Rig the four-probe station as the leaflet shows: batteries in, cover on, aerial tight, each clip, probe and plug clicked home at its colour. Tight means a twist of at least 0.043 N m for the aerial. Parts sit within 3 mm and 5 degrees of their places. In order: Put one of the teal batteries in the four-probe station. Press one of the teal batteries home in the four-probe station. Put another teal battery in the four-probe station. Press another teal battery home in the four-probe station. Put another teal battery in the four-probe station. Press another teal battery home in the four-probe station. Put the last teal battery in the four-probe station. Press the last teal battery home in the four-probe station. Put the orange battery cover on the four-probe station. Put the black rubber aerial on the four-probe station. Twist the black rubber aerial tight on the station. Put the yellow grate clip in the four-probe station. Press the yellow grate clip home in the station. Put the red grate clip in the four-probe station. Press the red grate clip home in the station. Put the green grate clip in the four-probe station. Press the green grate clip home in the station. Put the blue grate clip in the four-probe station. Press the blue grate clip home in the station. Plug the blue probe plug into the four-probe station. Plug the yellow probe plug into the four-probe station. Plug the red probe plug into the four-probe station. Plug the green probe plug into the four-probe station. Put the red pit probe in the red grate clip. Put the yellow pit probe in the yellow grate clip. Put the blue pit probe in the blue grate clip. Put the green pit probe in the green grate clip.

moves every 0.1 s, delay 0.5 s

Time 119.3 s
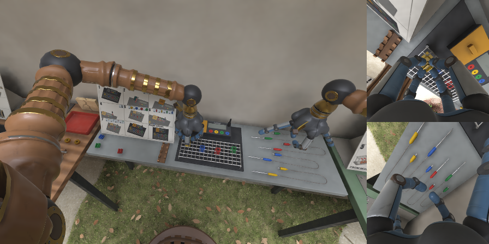C550 R627658356500600500521500598015t500482663i646500658m500518663r354500658e671575262 L509675371499600500516500599019t500518679i519500679m500480679r481500678e411570361

L499506499
L499505499
hold
hold
hold
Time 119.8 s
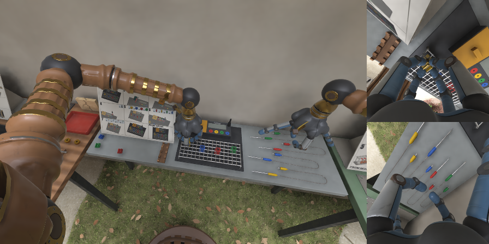C550 R627658356500600500521500598015t500482663i646500658m500518663r354500658e671575262 L508679371500600500516500599019t500518679i519500680m500480679r481500678e410573360

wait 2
L498500499500499500500
Lm501512494
hold
Li487500493m501514493r512500494
Lt500491495i485500492m500515492r513500493
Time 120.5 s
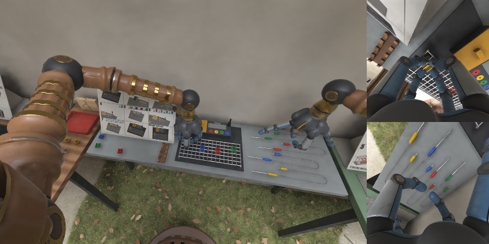C550 R627658356500600500521500598015t500482663i646500658m500518663r354500658e671575262 L508681371500600500516500599019t500518679i519500679m500480679r481500679e410574360

Lt500492496i488500494m500512494r511500495
Lt500497499i496500498m500504498r504500498
Lt500501500i501500500m500499500r499500500
Lt500501500i502500500m500498500r499500500
Lt500502500i502500500m500498500r498500500
Lt500503500i503500500m500498500r498500500
Lt500504500i505500500m500496500r497500499
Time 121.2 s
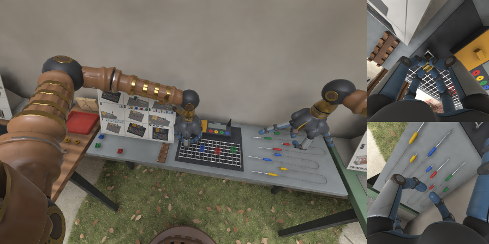C550 R627658356500600500521500598015t500482663i646500658m500518663r354500658e671575262 L508681371500600500515500599019t500519679i519500679m500480679r480500679e410574360

Lt500505500m501496500r497500499
Li506500501m501495500
Lt500504501r500500501
L498499500t500504501i505500502m500496501
L498493500t500502501i503500501m500499501
